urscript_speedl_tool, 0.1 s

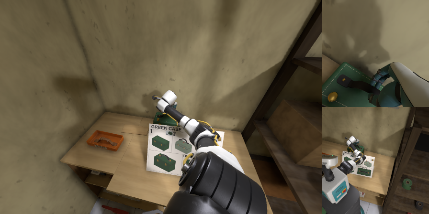R 58 588 714, -2 100 -3, 25 3 97, 15, tips 15 32 124, 24 61 125, 6 62 125, -10 43 56, -22 42 51. Base. Head -54 37. Camera 1568, 0 60 80, 100 0 0

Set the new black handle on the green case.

speedl(in_tool([-0.003, 0.001, 0.010, 0.00, 0.00, 0.00]), a=5)
rq_move(254)
set_thumb([0.000, 0.000, 0.000])
set_index([0.000, 0.000, 0.000])
set_middle([0.000, 0.000, 0.000])
set_ring([0.000, 0.000, 0.000])
set_little([0.000, 0.000, 0.000])
set_base([0.000, 0.000, 0.00])
set_head([0.00, 0.00])
